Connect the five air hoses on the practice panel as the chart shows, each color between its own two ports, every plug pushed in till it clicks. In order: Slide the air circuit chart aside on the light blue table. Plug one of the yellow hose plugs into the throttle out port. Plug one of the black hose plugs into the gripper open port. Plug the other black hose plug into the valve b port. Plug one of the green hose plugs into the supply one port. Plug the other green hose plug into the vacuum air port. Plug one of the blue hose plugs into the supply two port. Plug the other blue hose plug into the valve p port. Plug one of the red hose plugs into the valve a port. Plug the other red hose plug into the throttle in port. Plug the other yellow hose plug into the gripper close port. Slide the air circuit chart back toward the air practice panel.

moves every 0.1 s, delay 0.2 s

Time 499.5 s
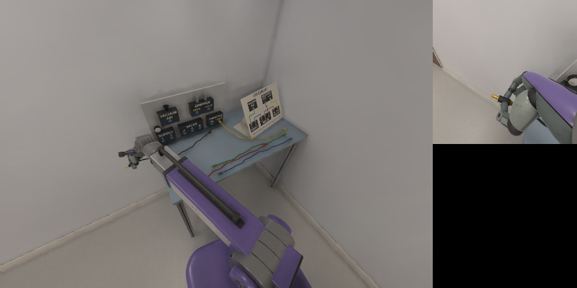C546 R392657361473591469437508577000t517536604i519558603m507532570r492529564l483531557e446612341

R484466456499505500500
R495467469499510501500
R508472486499515501500
R522482508500518500500
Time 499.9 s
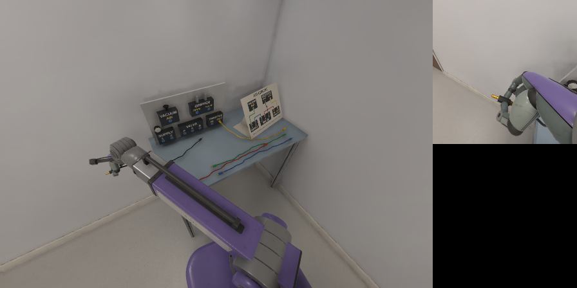C546 R384642341471591471444508582000t517536604i519558603m507532570r492529564l483531557e439599320

R531491525500520500500
R537497536500521500500
R539500541500521500500
R539501542500520499500
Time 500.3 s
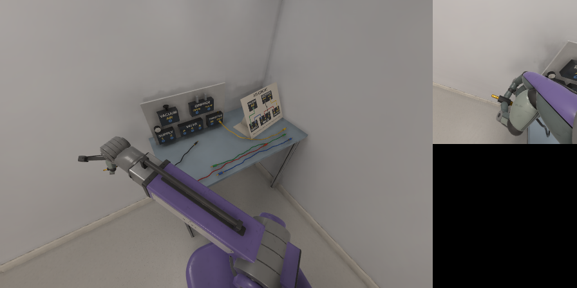C546 R391635344464591478463508593000t517536604i519558603m507532570r492529564l483531557e444595318

R539501542500521499500
R540501542500521499500
R540501542501521499500
R540502542501521499500
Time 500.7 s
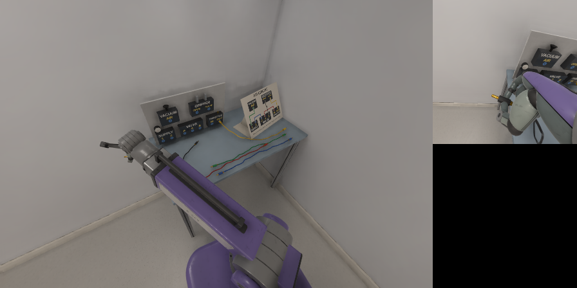C546 R408635362459591490495509600000t517536604i519558603m507532570r492529564l483531557e454595326

R540502543501521499500
R541503544501520499500
R541504545501520499500
R541506545501519499500
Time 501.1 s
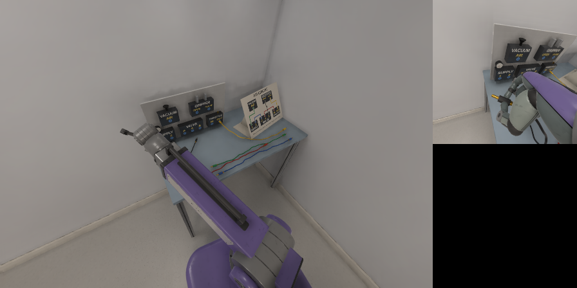C546 R421636377458591501520508598000t517536604i519558603m507532570r492529564l483531557e459596333

R540507546501518499500
R540508546502516499500
R539508547502516499500
R539509546502515498500
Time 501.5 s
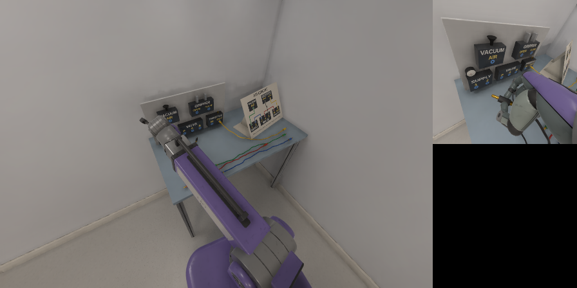C546 R437638395460591512544507589000t517536604i519558603m507532570r492529564l483531557e464597344

R538509546501515498500
R539509546501515498500
R539509546501515498500
R538509545502515498500
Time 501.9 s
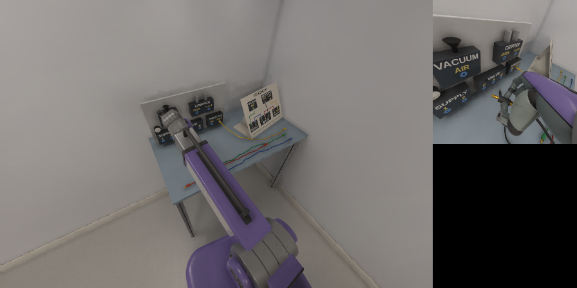C546 R452641414465591522562505578000t517536604i519558603m507532570r492529564l483531557e469600358

R536509546502515498500
R530509546501514498500
R523508546501513498500
R516507543501511499500
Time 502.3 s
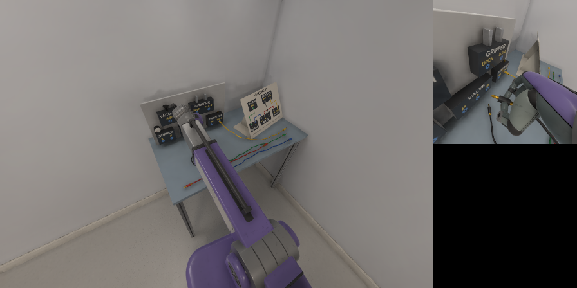C546 R467645432472591530577503564000t517536604i519558603m507532570r492529564l483531557e474603375

R511506539501509499500
R507503526501506499500
R503501512501503499500
Rt501511493i502488492
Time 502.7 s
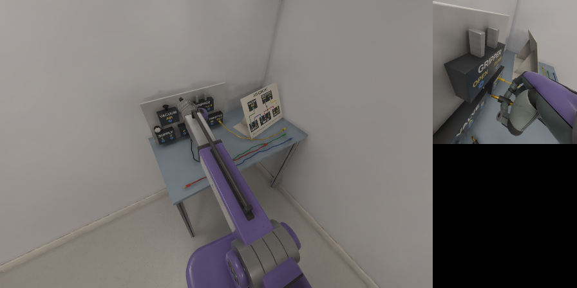C546 R474648449478591534586501551000t517536604i519558603m507532570r492529564l483531557e473606392

Rt500507495i501492495r499500498l501500500
Rt500505496i501494496
R501499500
Rt500505497
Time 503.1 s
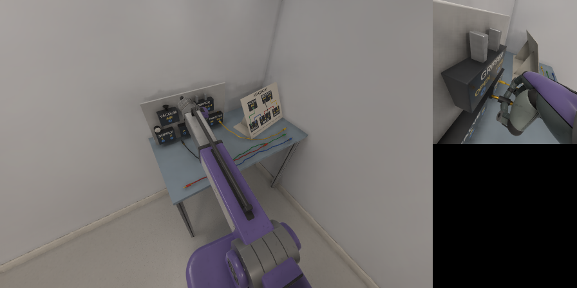C546 R475648452480591535587500549000t517536604i520558604m507532570r492529564l483531557e473607395

Rr500500499
hold
hold
hold
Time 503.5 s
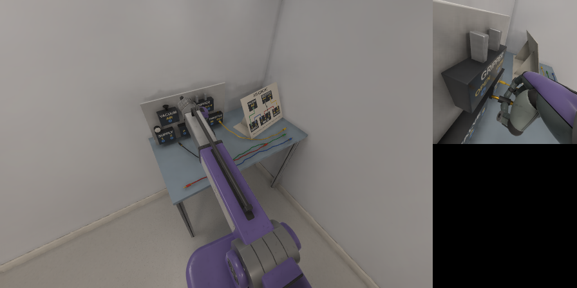C546 R475648453480591535587500549000t517536604i520559604m507532570r492529564l483531556e473607395

hold
hold
hold
R498499505500504500500
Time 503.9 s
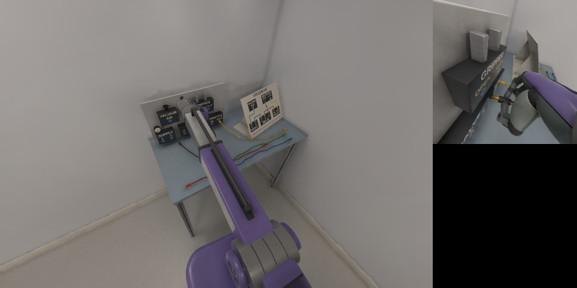C546 R475648453480591535587500549000t516536604i520559603m507532570r492529564l483531556e473607395

R495498511499507500500
R494499512499506499500
R496499508
R498499505
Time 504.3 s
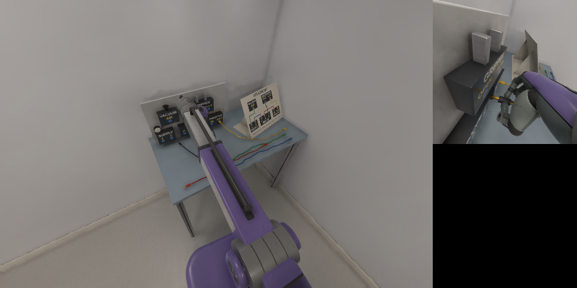C546 R473648456482592536590500544000t516536604i520559603m507532570r492529564l483531556e469606400

R499498503
R499499502
R500499500
hold
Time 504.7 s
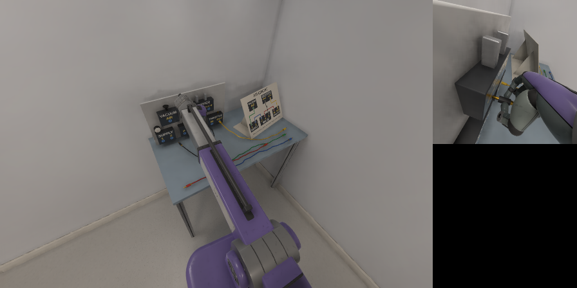C546 R472648458483592536590500543000t516536604i520559603m507532570r492529564l483531556e468606402

hold
hold
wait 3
R499499500t502508495i501490494l500500501
R497499502t502509495
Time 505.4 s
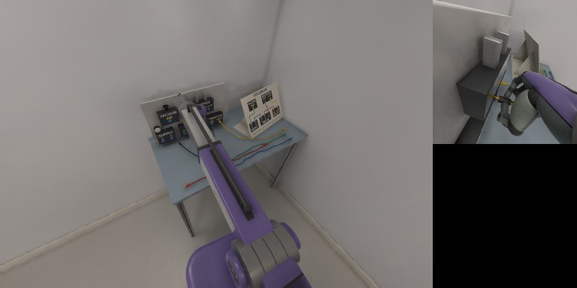C546 R472648458483592536590500543000t516536604i520559603m507532570r492529564l483531556e468606402

R497499503t502510494i502489493
R497499504t503512493i503487492l501500501
R497499504t503514491i503485490
R497500504t503516490i503483489
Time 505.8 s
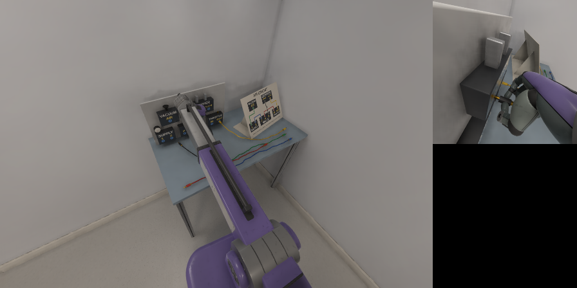C546 R471648459483592536590500543000t516536604i519559603m507532570r492529564l483531556e466606403

Rt503519488i504482487
Rt504520486i504481485
Rt504521485i504480485
hold
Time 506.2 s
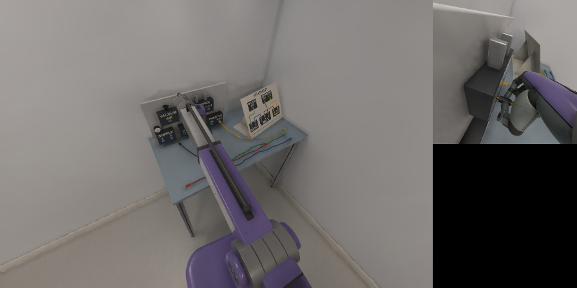C546 R470648460483592536590500543000t516536604i519558603m507532570r492529564l483531556e466606404

hold
hold
hold
hold
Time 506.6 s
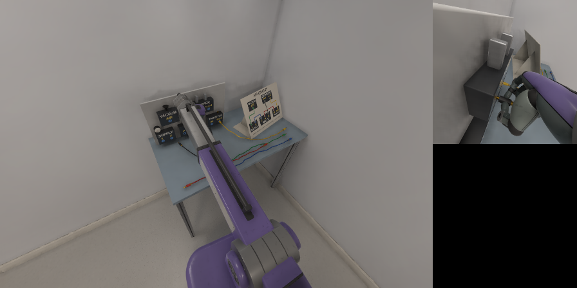C546 R470648460483592536590500543000t516537604i520558602m507532570r492529564l483531556e466606404

R499500504
R498500506
R497500506
R495500506
